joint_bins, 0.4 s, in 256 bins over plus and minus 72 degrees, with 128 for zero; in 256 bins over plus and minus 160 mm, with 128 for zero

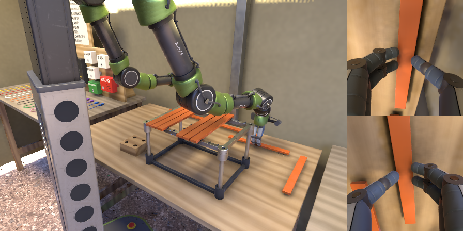R joints 3 21 64 18 -49 151, 677 -238 31, -2 0 -100, -95 -32 2, 17, tips 0 -18 145, 12 17 147, -12 17 147. L joints 3 16 71 -10 -48 -162, 645 248 30, -2 -1 -100, 96 28 -2, 18, tips 0 17 145, 12 -17 146, -12 -17 146. Torso joints 687. Base. Camera -194 -787 557, 53 75 -38, 81 -58 -1

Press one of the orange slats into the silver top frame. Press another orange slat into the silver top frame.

128 128 128 128 128 128 36 128 128 128 128 128 128 128 128 128 128 128 127 128 128 128 36 128 128 128 128 129 128 128 128 128 128 128 128 128
